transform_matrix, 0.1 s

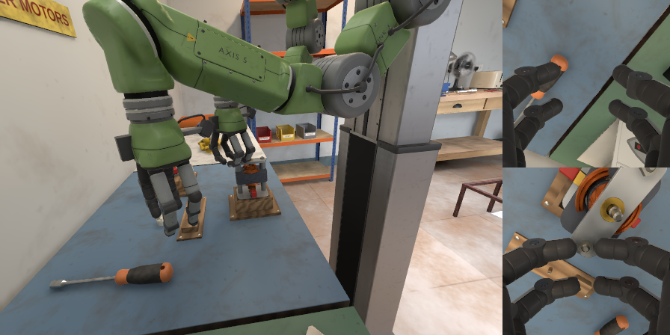R 310 26 961, 0 0 -100, -62 79 0, 13, tips 19 -14 130, 18 14 130, -18 13 130, -18 -14 130. L 411 274 981, 0 0 -100, -54 84 0, 45, tips 18 30 146, 18 -31 147, -18 -30 146, -18 30 147. Base. Camera 311 593 1174, -8 -93 -37, -99 11 -6
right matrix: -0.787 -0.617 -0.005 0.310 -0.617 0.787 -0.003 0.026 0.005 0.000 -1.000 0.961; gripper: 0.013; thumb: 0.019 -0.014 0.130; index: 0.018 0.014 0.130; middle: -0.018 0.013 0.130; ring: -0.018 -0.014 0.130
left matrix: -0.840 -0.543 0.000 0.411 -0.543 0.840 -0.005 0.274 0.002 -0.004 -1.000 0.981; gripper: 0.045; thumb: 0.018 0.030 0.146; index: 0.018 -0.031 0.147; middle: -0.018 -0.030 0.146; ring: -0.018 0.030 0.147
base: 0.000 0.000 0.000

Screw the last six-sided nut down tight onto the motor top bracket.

right matrix: -0.521 -0.853 -0.006 0.305 -0.854 0.521 0.004 0.029 0.000 0.007 -1.000 0.961; gripper: 0.005; thumb: 0.019 -0.011 0.130; index: 0.018 0.011 0.130; middle: -0.018 0.011 0.131; ring: -0.018 -0.010 0.131
left matrix: -0.840 -0.543 0.000 0.412 -0.543 0.840 -0.005 0.273 0.002 -0.004 -1.000 0.981; thumb: 0.018 0.029 0.147; index: 0.018 -0.030 0.147; middle: -0.018 -0.029 0.147; ring: -0.018 0.030 0.146
